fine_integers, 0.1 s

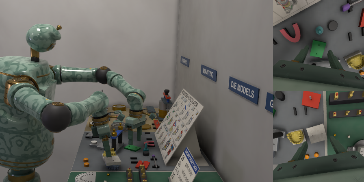R 418 -220 932, 20 3 -98, 15 -99 0, 73. L 548 -8 899, -1 -1 -100, -60 -80 1, 62. Base. Camera 441 -1476 1426, 7 98 -19, 100 -7 3
41776,-22020,93153,-30978,-2351,-3100,7328,54800,-845,89872,29701,-9913,-64,6239,0,0,0

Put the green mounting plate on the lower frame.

41776,-22006,93156,-30979,-2351,-3103,7328,54776,-798,89560,29682,-9963,-62,6239,-13,2,-1
